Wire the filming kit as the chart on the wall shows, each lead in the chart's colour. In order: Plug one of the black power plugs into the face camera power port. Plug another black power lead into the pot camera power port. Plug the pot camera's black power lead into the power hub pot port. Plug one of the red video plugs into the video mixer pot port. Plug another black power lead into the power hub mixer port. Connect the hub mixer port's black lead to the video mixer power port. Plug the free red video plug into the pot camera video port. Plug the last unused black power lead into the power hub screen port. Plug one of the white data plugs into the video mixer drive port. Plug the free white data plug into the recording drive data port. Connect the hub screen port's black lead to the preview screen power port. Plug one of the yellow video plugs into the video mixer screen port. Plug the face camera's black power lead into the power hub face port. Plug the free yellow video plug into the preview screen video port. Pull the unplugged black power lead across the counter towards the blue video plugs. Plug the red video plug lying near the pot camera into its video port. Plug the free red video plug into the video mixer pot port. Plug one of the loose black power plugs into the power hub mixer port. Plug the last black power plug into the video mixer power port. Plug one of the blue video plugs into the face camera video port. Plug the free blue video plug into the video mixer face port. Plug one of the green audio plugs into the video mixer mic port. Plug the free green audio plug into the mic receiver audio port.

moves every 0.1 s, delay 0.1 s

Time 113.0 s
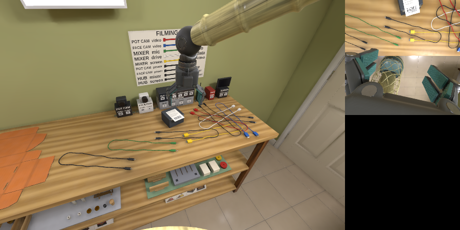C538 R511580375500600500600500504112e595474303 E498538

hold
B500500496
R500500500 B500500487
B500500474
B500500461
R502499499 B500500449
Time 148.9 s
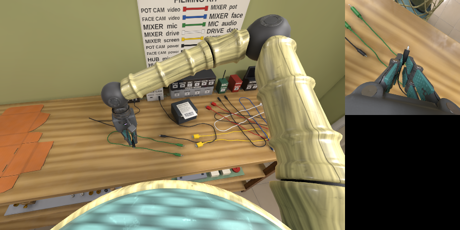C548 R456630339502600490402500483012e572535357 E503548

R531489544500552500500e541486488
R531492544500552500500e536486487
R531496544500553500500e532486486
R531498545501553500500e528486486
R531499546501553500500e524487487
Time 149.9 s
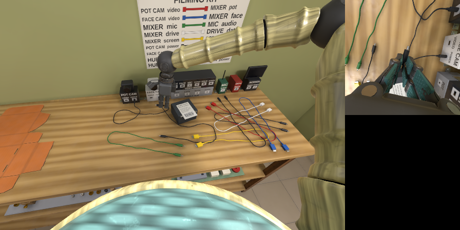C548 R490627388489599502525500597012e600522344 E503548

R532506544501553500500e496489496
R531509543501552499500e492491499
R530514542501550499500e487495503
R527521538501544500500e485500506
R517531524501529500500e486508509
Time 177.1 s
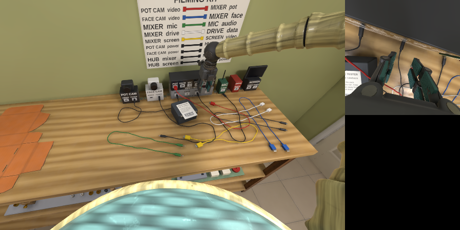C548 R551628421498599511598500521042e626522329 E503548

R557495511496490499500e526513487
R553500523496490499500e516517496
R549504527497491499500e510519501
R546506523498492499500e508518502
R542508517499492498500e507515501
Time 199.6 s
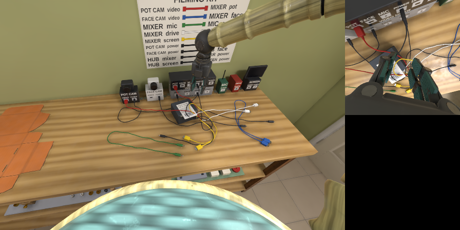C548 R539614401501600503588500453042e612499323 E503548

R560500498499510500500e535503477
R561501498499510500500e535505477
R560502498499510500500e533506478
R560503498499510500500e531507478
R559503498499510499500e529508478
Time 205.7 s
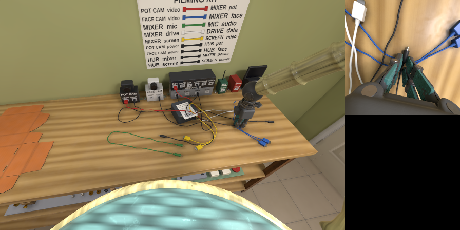C548 R591654372509600500496500400012e630501311 E503548

R500503499
hold
hold
hold
hold
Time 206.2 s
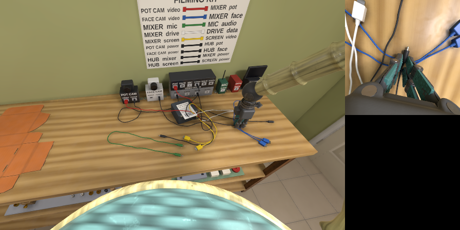C548 R591654372509600500496501400012e629501311 E503548

R497491501499497500500
R493478505499492500500
R486471518500478499500e503497493
R479472532500464499500e504506501
R474480541500455499500e502513510
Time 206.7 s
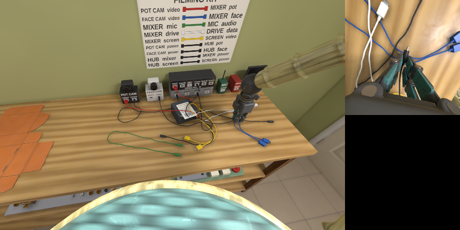C548 R586643380510599503528500404012e630500310 E503548

R473488545500450500500e501519516
R474494544500450500500e501523520
R474497543501451500500e500525521
R474500542502451500500e499527522
R474503541502452500500e498529522
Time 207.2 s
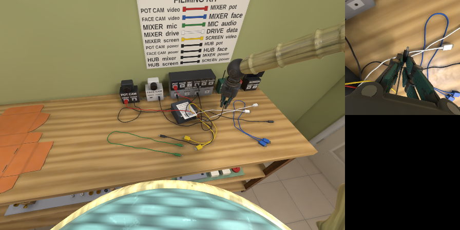C548 R571640403504599509594499465012e629512320 E503548

R478510537501459500500e497530522
R482519531501468501500
R488520524501479501500
R493516518501491500500
R497509510
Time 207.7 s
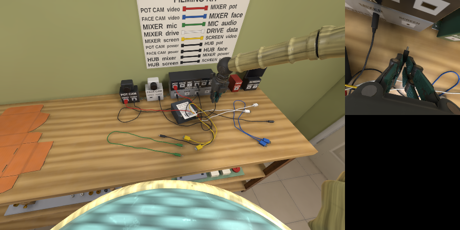C548 R563647418499599511599500516012e626525331 E503548

R498503503501500500500
hold
hold
R500500500
hold
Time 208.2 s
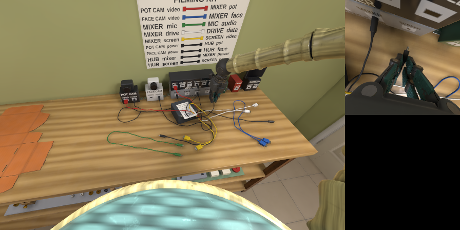C548 R563648419498599512599500516012e625526332 E503548

R499499502
R495499507
R491500511500499500500
R490500512
R493499511e495506506
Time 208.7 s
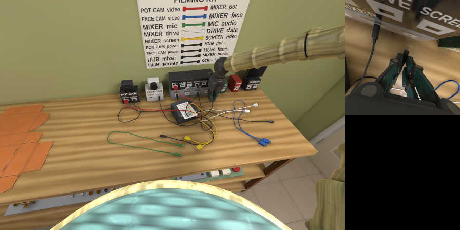C548 R560648423498599511599500517012e622527334 E503548

R497499509
R499500507
R498500505
R498500504
R499499504
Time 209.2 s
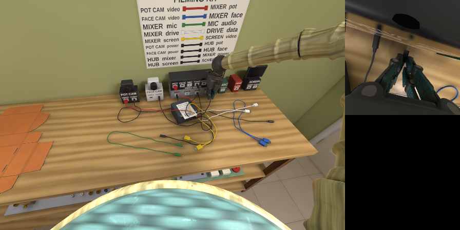C548 R559648427498599511599500517012e620529336 E503548

R499499504
R499500505
R499500507501500500500
R499500509
R499500511
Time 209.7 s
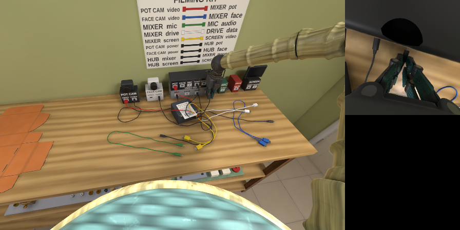C548 R559648428499600510599500517012e619530338 E503548

R498500513
R498500514
hold
hold
hold
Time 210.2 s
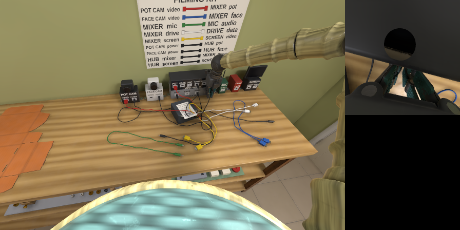C548 R558648431498599512599500516012e618530338 E503548

R499500505
hold
hold
R499500502
R499500500
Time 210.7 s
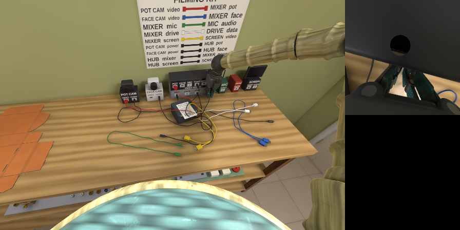C548 R558648431497599513599501516012e619530338 E503548

R500500499
hold
R499500499
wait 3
R500500497
R500500496
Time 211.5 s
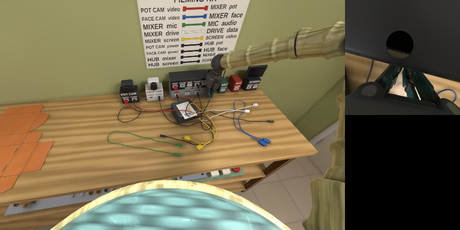C548 R558648430498599513599500516012e619529337 E503548

R500500495
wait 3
R500499499500500500500
hold
hold
R500499499
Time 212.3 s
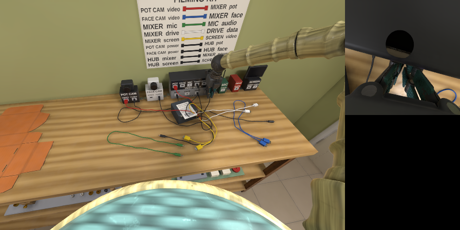C548 R558648430498599512599500516012e619529337 E503548

hold
hold
hold
hold
R500499500500500500530
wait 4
R501494495500501500500
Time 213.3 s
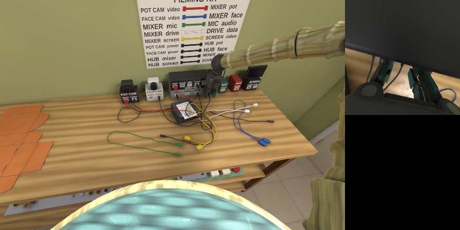C548 R559648430498599512599500516042e619529337 E503548

R503484489499502500500
R512474483499512500500
R525468479499526500500e513472476
R535469476498537500500e515471473
R542475475497544501500e514472472
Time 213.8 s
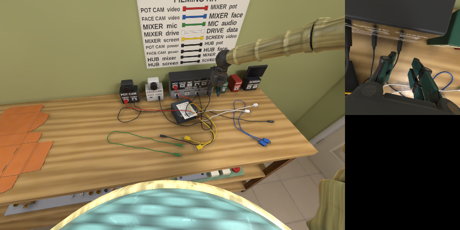C548 R566636422501599511599500489042e625517327 E503548

R545483474497547501500e513475473
R546490473498549501500e512479474
R545496473498549501500e511483477
R545501473498549502500e511486478
R542505475498546502500e511489480
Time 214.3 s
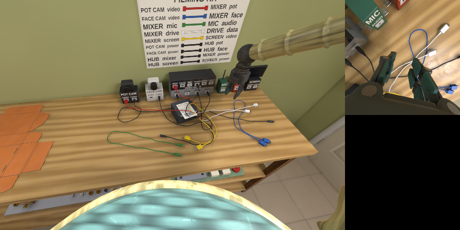C548 R591630408505600504554501416042e632506313 E503548

R538507478499541501500e509492483
R532507482499534501500
R524506485499526501500
R514503491499516500500
R505501496
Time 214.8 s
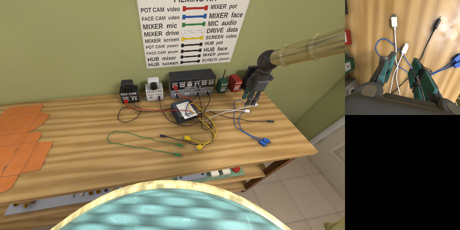C548 R608633398503600500493500400042e635502306 E503548

hold
R499500500500500500500
R500500500500500500488
R500508501500500503500
R498522503501501507500e517522503
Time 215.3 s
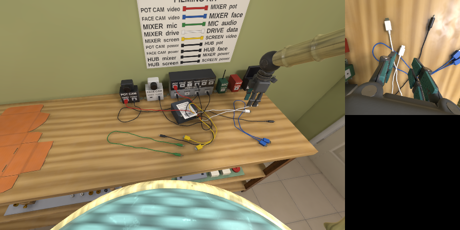C548 R609633398503600500490500400036e636503306 E503548

R498534504501501509500e520531506
R499540504501501508500e518533508
R499535503501501506500
R498525501
R498514500
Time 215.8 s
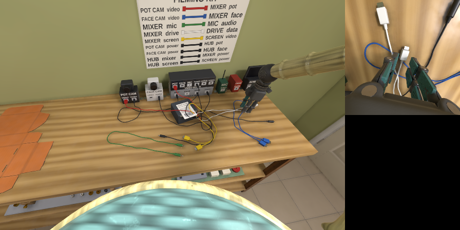C548 R608651399490600500488499401030e643518310 E503548

R499505499501500500500
R499501499
hold
hold
R499500499
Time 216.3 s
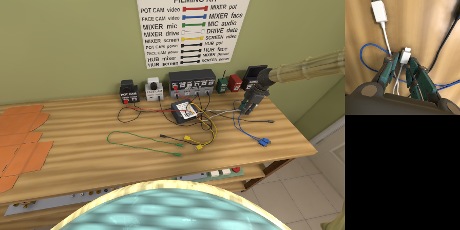C548 R608654399490599502488501401030e643518311 E503548

R499497499
R499497500
hold
hold
R500499500500500500470
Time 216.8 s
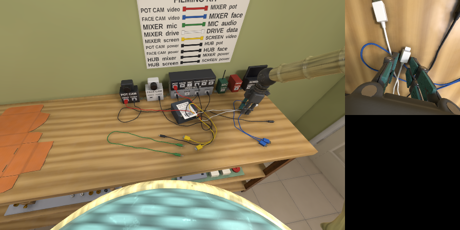C548 R608653399490599501488500401030e643518311 E503548

hold
hold
hold
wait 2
R496487500500499500500e502496495
R493474501500496500500e501491491
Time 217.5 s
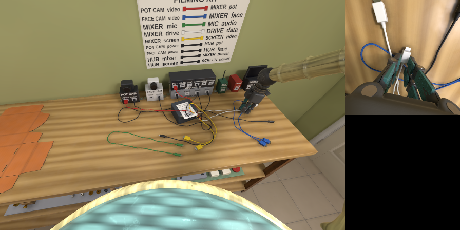C548 R608652399490599501488500401018e643517310 E503548

R488466502500491500500e499489492
R482465504499485500500e498491495
R479465506499481500500e496492498
R478467507499479500500e495493500
R476469507499477500500e493495504
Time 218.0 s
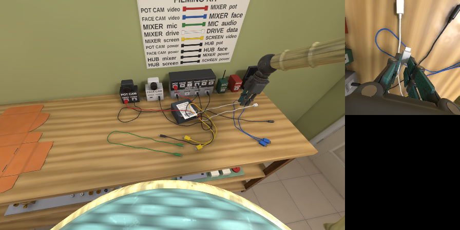C548 R600634401490599499513500401018e642512307 E503548

R474471507498475499500e490496508
R472476508497474499500
R471482509497472499500
R470488509498471499500
R471493509498472498500e482503520
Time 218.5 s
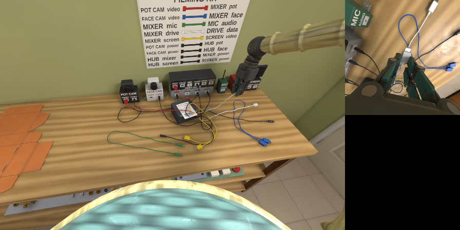C548 R585621406494599490559496419018e634510314 E503548

R470497508498471498500e481505522
R471500509498471498500e479504521
R471502509499472497500e478504521
R471504509499472497500e477503520
R471506509499471497500e477504520
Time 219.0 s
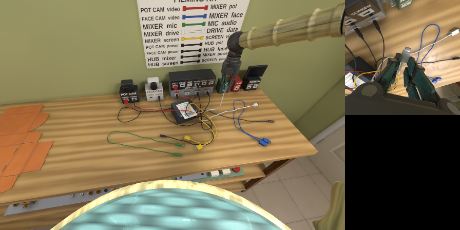C548 R570620410505599487592490462018e622512326 E503548

R471508509500471497500e478506519
R471512510500472498500e479508519
R473514511500475499500e480510518
R481514513500483499500e484511515
R489511513501491500500
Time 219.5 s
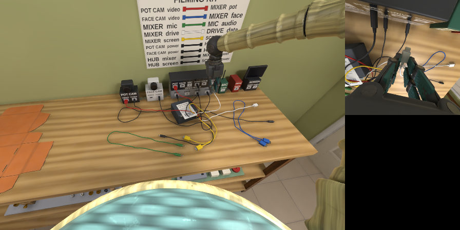C548 R555627416515598491598486512018e611517336 E503548

R496506508
hold
hold
hold
R496501506
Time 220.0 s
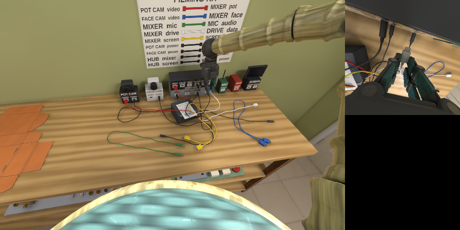C548 R553629419515599492598486516018e610518337 E503548

R493501511
R492501512
R494501511
R497500509
R498499507
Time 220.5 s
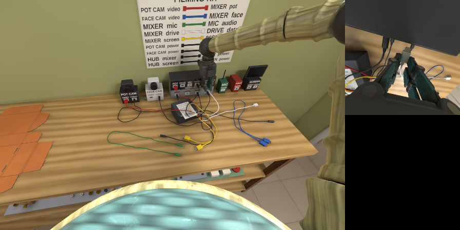C548 R550630425515599492598486516018e605521341 E503548

R499500506
R499500504
R499500504
R499499504
R499500504
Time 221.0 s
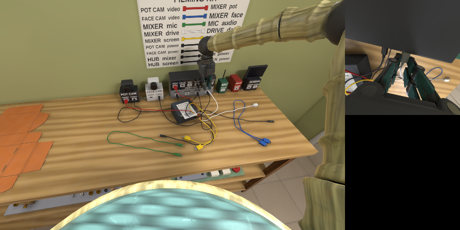C548 R550629427515599492598486516018e603521342 E503548

R499500505
R499500506
R499500508e498505504
R498500509e498504503
R498500509e497503503
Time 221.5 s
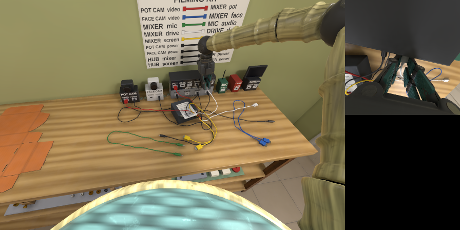C548 R550630429515598491598486516018e602523344 E503548

R499500506
R499500506
hold
hold
R499500503502500500500
R500500500
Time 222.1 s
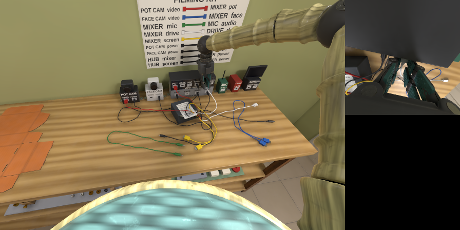C548 R549629430515598491598486516018e602523344 E503548

R500500499
R500500498
hold
hold
R500499500500500500500
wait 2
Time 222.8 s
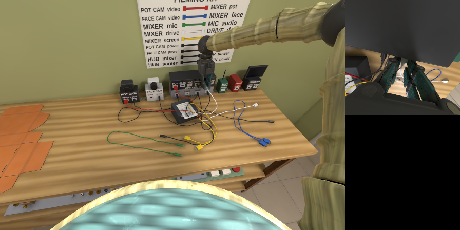C548 R550630429515599492598486516018e603522343 E503548

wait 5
R500500500500500500510
hold
hold
hold
R499498499
